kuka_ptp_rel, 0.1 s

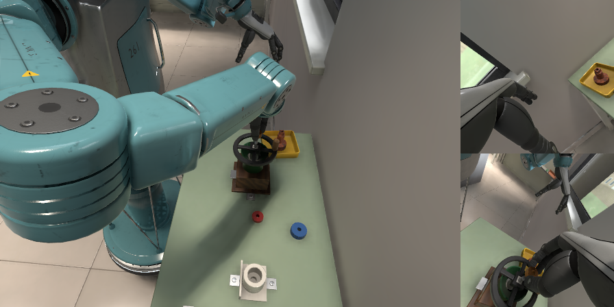R joints 102 55 -108 115 103 -42 -26, 424 -145 976, 0 0 -100, 22 98 0, 13, tips 16 33 124, 24 62 125, 6 61 125. L joints 43 36 -42 136 27 -109 57, 422 164 985, 0 0 -100, -100 0 0, 96, tips 15 12 123, 21 -106 124, 4 -106 125. Torso joints 327. Base. Camera 386 -591 1387, -3 67 -74, 100 8 2

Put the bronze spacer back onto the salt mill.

R: PTP_REL {A1 0.33, A2 -0.16, A3 -1.01, A4 -0.21, A5 0.24, A6 0.71, A7 -0.44}
R: GRIP(0.0)
L: PTP_REL {A1 -0.04, A2 0.01, A3 -0.03, A4 -0.03, A5 -0.04, A6 0.06, A7 0.00}
